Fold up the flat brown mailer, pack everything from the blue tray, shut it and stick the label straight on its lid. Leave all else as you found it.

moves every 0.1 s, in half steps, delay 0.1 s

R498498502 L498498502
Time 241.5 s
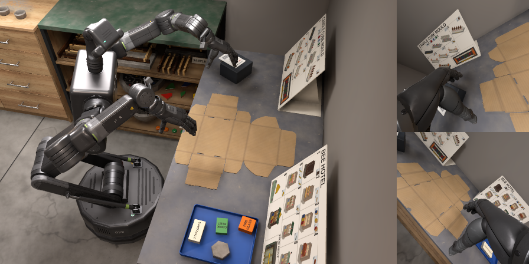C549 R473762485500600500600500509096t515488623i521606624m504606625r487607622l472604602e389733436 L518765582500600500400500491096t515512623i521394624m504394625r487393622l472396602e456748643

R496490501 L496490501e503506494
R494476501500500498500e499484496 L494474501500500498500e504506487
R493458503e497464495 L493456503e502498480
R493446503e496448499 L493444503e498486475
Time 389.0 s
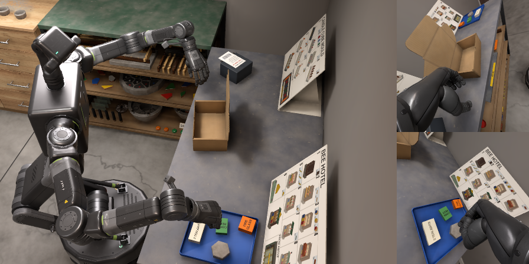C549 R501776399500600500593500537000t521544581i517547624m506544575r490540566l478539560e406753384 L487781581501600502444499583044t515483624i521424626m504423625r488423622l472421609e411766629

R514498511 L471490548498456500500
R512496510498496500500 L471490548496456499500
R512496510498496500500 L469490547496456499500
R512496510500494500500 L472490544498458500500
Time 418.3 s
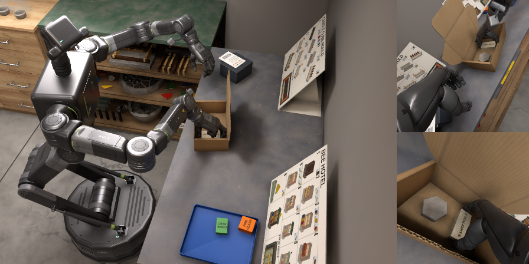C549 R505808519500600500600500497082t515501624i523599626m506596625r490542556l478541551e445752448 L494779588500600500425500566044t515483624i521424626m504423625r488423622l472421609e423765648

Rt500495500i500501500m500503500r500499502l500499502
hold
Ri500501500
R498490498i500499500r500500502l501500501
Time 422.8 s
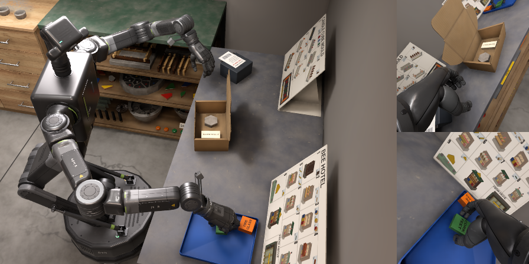C549 R513808413500600500600500491049t515514624i524579626m506578625r490540566l479539560e411754406 L494779588500600500425500566044t515483624i521424626m504423625r488423622l472421609e423765648

Rt500504500i500495500m500495500
Rt500504500i500494500m500495500
Rt500504500i500494500m500495500
Rt500501500i500494500m500495500
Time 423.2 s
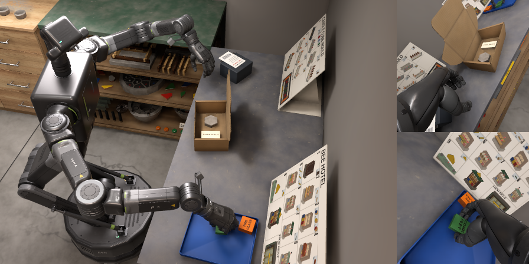C549 R513808413500600500600500491039t515518625i524572626m506572625r490540566l479539560e411754407 L494779588500600500425500566044t515483624i521424626m504423625r488423622l472421609e423765648

Rt500502500i500499500m500499500
Rt500507499i500498499m500498499r500500499l500500499
Rt501513498i499496499m500497499r500500497l500500497
Rt501514497i499495498m500496498l501500497
R498496502t501514498i499493499m500494498r500500497
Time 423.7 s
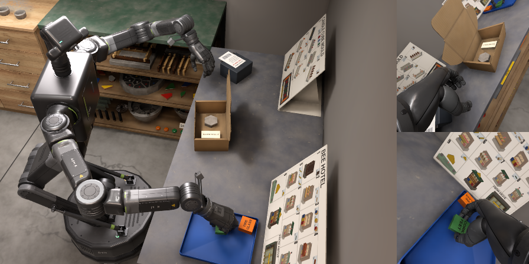C549 R513808413500600500600500491036t515520624i524570626m506570626r490540564l479539558e411754407 L494779588500600500425500566044t515483624i521424626m504423625r488423622l472421609e423766648

R498486502m500493498r500500497l501501497
R498472502t501512498
R498450502r500500497
R498438502r500500497l500500498
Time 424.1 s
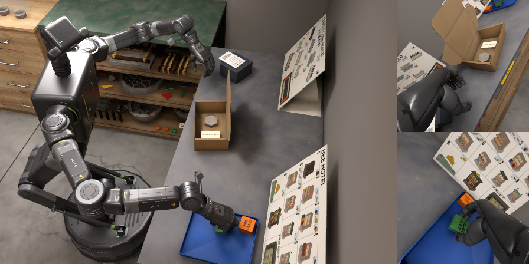C549 R513805413500600500600500491035t515520625i524570626m506570625r490540561l479540555e411752406 L495779587500600500425500566044t515483624i521424626m504423625r488423622l472421609e423766648

R500454502
Rr500501497l500500498
hold
R498498500
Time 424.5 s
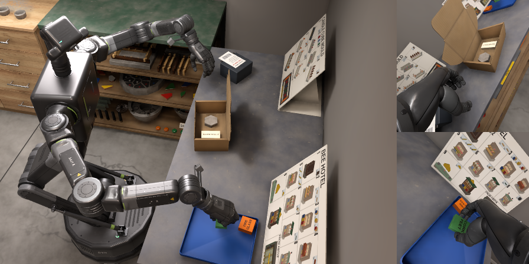C549 R513798413500600500600500491035t515520625i524570626m506570625r490540558l479540553e411751406 L494779588500600500425500566044t515483624i521424626m504423625r488423622l472421609e423765648

Rr499501499l500501499
hold
R493490525
R486482567500500498500r500502499l500501499e496486497
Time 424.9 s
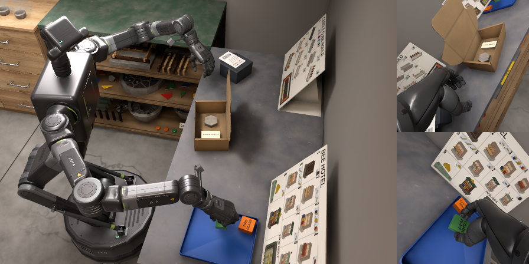C549 R513798413500600500600500491035t515520625i524570626m506570625r490541557l478541552e411751406 L494779587500600500425500566044t515483624i521424626m504423625r488423622l472421609e423765648

R482474600499500496500
R480470610499500496500
R479470612
R479472612500498498500
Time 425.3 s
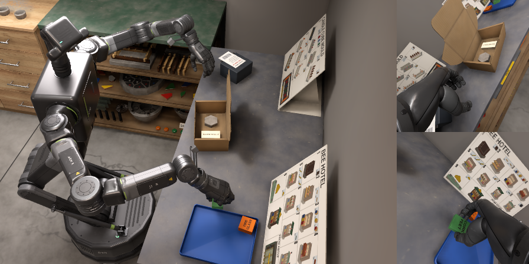C549 R509792436503600499600497491035t515520625i524570626m506570625r490543556l478542551e411748407 L494779588500600500425500566044t515483624i521424626m504423625r488423622l472421609e423766648

R480472610501498496500e523486516
R478472610501498496500e529482522
R478472608e534482527
R478472610500498498500e539486532
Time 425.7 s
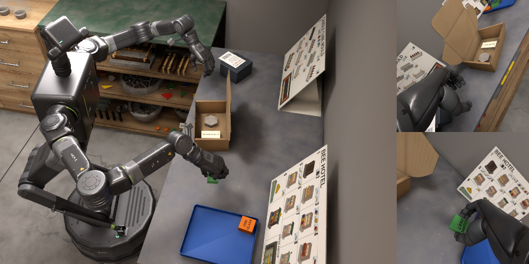C549 R506788456505600499600495492035t515520625i524570626m506570625r490543556l478542551e415746409 L495779588500600500425500566044t515483624i521424626m504423625r488423622l472421609e423765648

R482476609501498496500e544484539
R486480611
R490486610498498498500
R496494611498496498500
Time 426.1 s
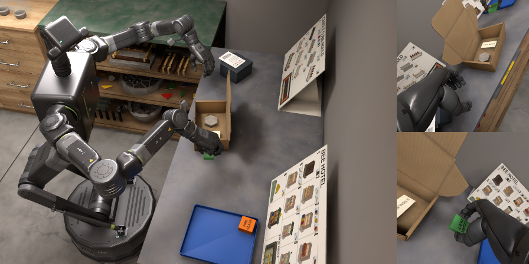C549 R503783479507600500599493493035t515520625i524570626m506570625r490543556l478542551e424742417 L494779588500600500425500566044t515483624i521424626m504423625r488423622l472421609e423766648

R500498612500496498500e554490569
R502500610500496498500e551488574
R502500610501496496500e550490582
R500502612501496496500
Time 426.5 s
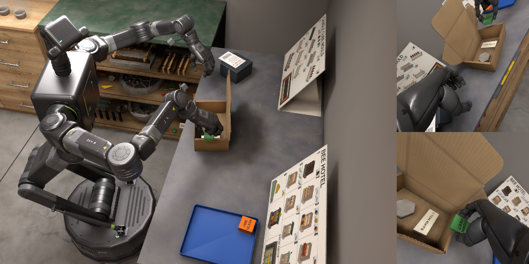C549 R504783503509600499600491496035t515520625i524570626m506570625r490543556l478542551e435740431 L495779588500600500425500566044t515483624i521424626m504423625r488423622l472421609e423765648

R500502612
R502500612501496496500
R503510606500496498500e531502595
R505528596502496502500e524508590
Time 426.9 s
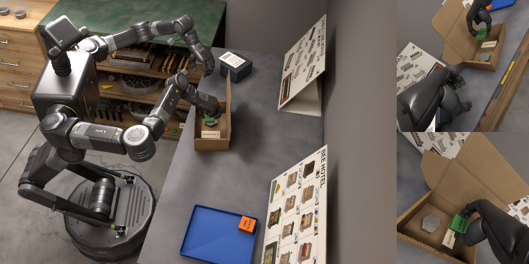C549 R504784527511599499599489498035t515520625i524570626m506570625r490543556l478542551e445740450 L495779588500600500425500566044t515483624i521424626m504423625r488423622l472421609e423765648

R505554570501498508500
R508584536501500516500
R507588507501500516500
R503556496
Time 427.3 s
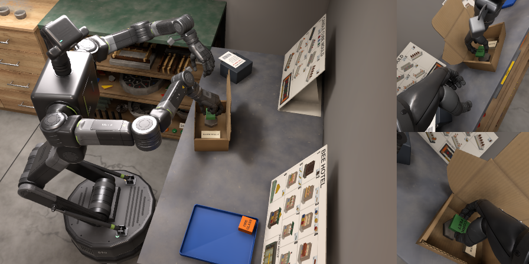C549 R506798540502600500600498499035t515520625i524570626m506570625r490543556l478542551e449745465 L494779588500600500425501566044t515483624i521424626m504423625r488423622l472421609e423765648

R498526498
R496510499500500500500
R498504500t501506499i500496499m500497499
R498502498t500499500i500499500m500499500
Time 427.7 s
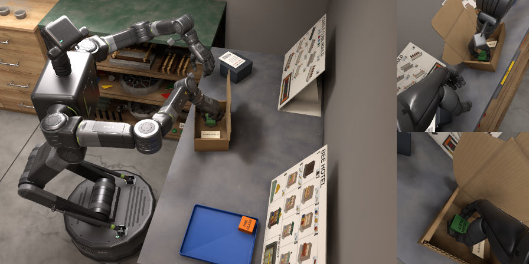C549 R506804540500600500600500499035t515520625i524570626m506570625r490543556l478542551e449750466 L494779588500600500425501566044t515483624i521424626m504423625r488423622l472421609e423765648

Ri500501500m500501500
Rt500499500i500503500m500502500
Rt500499500m500503500
Rt500498500i500504500m500503500
Rt500494500i500510500m500509500r500499504l500499503
Rt500496500i500511500m500509500
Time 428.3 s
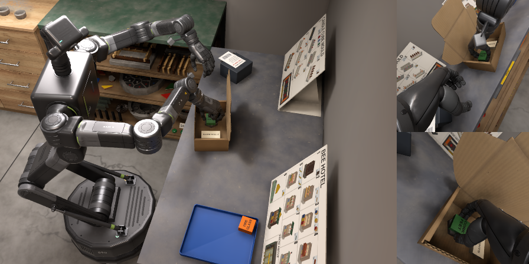C549 R506804540500600500600500499040t515517625i524571625m507572625r490543556l478542551e449750466 L494779588500600500425500566044t515483624i521424626m504423625r488423622l472421609e423765648

Rt500499500i500511500m500509500r500498507l501498506
Ri500502500m500504500l500499503
R498488498i500498500m500499500r500500503l500500503
R496472497i500496500m500497500r500500502l500500502
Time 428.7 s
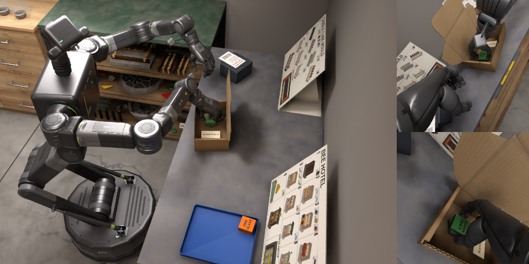C549 R506805540500600500600500499053t515514625i524583625m507582625r490541562l478540556e449751466 L495779588500600500425500566044t515483624i521424626m504423625r488423622l472421609e423765648

R494444497501500494500t500496500i500502500m500502500r500500502e499468496
R491412494501500484500e496450487
R487406469499504482500r500500502l501500501
R488430433500512488500r500499501
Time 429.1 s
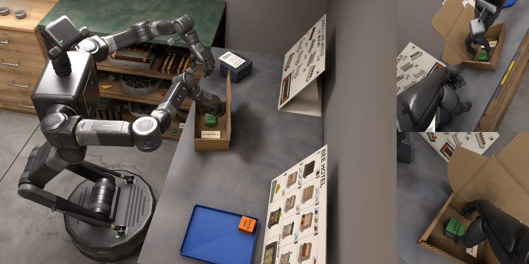C549 R505791539507600500600493499056t515511625i524583625m507583625r490541565l478540558e448742462 L495779588500600500425500566044t515483624i521424626m504423625r488423622l472421609e423766648

R491458403501516494500
R494480387500518500500l500499501e476488420
R495492383500518502500e472490422
R495494385499518504500
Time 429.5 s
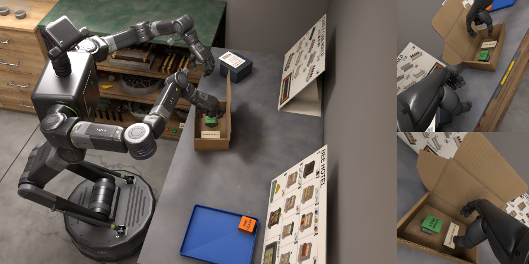C549 R504784521511599499599489489058t515510625i524583625m507583625r490540566l479540559e444740450 L494779588500600500425501566044t515483624i521424626m504423625r488423622l472421609e423766648

R492496387501520504500
R492496387502520502500
R495498383500518502500e458500431
R501498384499516504500
